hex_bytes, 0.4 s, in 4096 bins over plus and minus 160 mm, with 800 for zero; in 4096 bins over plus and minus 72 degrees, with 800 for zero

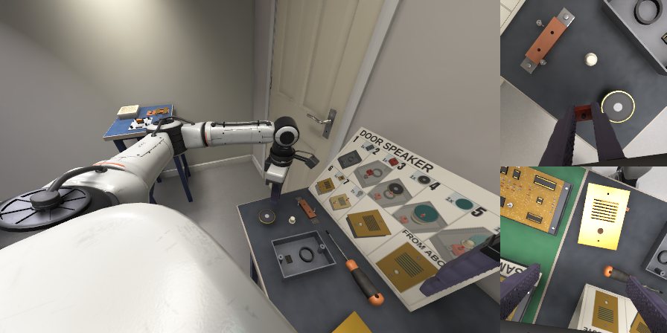R 304 293 23, 0 100 1, -51 -1 86, 128. L 90 453 389, 0 100 1, -39 0 -92, 23. Base. Camera 517, 0 62 78, 100 0 0

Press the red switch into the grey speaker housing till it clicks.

72334884D7F58028EE0009DDB3E71B8057FA656E4E800800800
